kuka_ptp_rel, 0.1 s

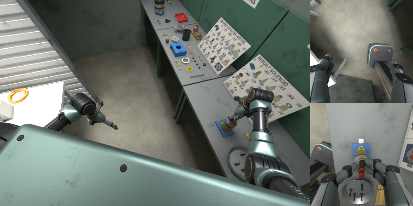R joints 23 16 70 13 -93 51, 537 -368 947, 2 -3 -100, 56 -83 3, 17, tips 0 -18 146, 12 16 147, -12 16 147. L joints -27 45 123 39 -88 113, 294 359 980, 0 0 -100, 0 -100 0, 126, tips 0 75 145, 12 -74 147, -12 -74 147. Torso joints 915. Base. Camera 118 17 1660, 49 12 -86, 25 -97 0

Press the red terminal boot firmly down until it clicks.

R: GRIP(20.1)
